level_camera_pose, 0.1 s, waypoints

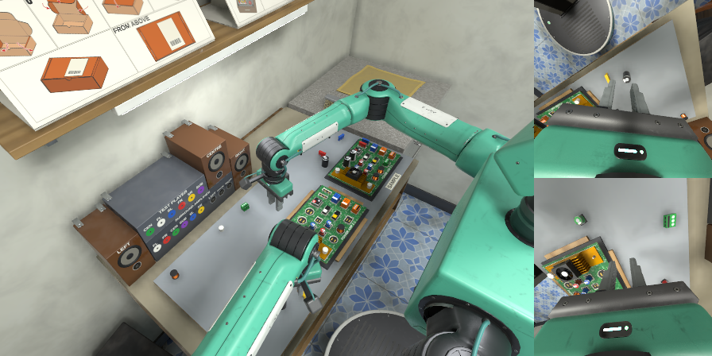R -6 761 605, 1 100 -1, -63 1 77, 25. L 27 699 297, 0 100 0, -98 0 -18, 29. Base. Camera 867, -3 73 68, 100 4 0
R499690401501600499437501577025 L507675324500600500402500482029 B500500500

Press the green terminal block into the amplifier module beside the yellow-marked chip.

R484693408500600500440500580025
